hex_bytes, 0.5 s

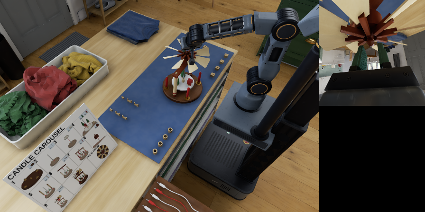R 148 760 938, -11 82 56, -98 1 -21, 28. Base. Camera 1083, 0 81 59, 100 0 0

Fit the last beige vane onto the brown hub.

6A77F35FF800800800B27800800800
